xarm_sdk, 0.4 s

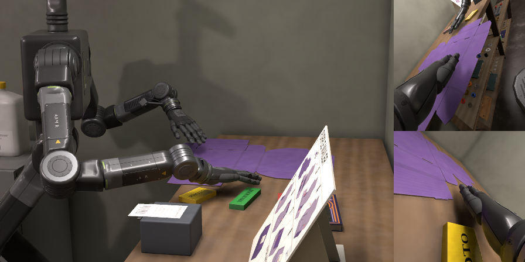R 473 -300 820, 29 19 -94, 79 51 34, 30, tips 55 104 74, 27 143 97, 4 154 102, -18 145 97, -40 120 89. L 370 165 857, 7 -16 -98, -45 88 -18, 30, tips 55 -104 74, 27 -144 96, 5 -153 102, -18 -145 97, -40 -121 88. Base. Camera 263 -1927 1398, 8 97 -22, 100 -8 -2
right.set_servo_cartesian([472.6, -300.4, 820.2, 159.8, 0.1, 122.8])
right.set_gripper_position(264)
right.move_thumb(55.5, 103.7, 74.3)
right.move_index(26.8, 143.4, 96.8)
right.move_middle(4.4, 153.6, 101.7)
right.move_ring(-17.6, 144.8, 97.2)
right.move_little(-39.7, 120.3, 88.6)
left.set_servo_cartesian([369.9, 165.5, 856.7, -169.8, -1.0, -153.1])
left.set_gripper_position(264)
left.move_thumb(55.4, -103.8, 74.2)
left.move_index(27.1, -143.7, 96.5)
left.move_middle(4.5, -153.5, 102.0)
left.move_ring(-17.8, -145.0, 97.1)
left.move_little(-39.6, -121.0, 87.7)
base.move(0.0, 0.0, 0.0)

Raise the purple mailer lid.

right.set_servo_cartesian([474.8, -302.0, 819.8, 159.2, 0.3, 123.8])
right.set_gripper_position(259)
right.move_thumb(55.3, 104.0, 74.4)
right.move_index(26.8, 143.7, 96.7)
right.move_middle(4.5, 152.8, 102.4)
right.move_ring(-17.4, 144.5, 97.6)
right.move_little(-40.4, 123.0, 84.8)
left.set_servo_cartesian([332.8, 148.1, 839.0, -166.3, -0.4, -170.2])
left.move_thumb(56.0, -104.1, 74.3)
left.move_index(27.2, -143.6, 96.6)
left.move_middle(4.5, -153.6, 101.9)
left.move_ring(-18.1, -144.7, 97.1)
left.move_little(-39.6, -122.6, 85.2)
base.move(0.1, 0.1, 0.0)
